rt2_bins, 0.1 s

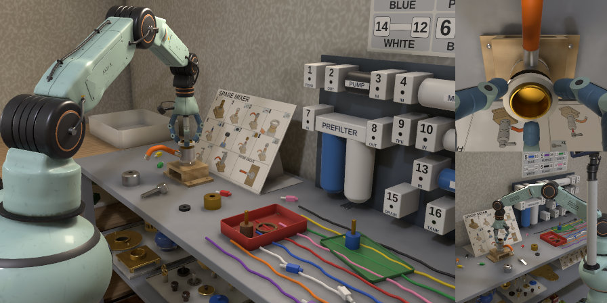R 547 320 135, 0 1 -100, 58 82 1, 51, tips 0 -34 146, 28 17 146, -28 17 146. Base. Camera -345 -907 547, 63 72 -29, 75 -66 -1

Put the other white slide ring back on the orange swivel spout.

0 128 128 126 128 128 128 191 128 128 128 128 128 128 128 128 128 128 128 128
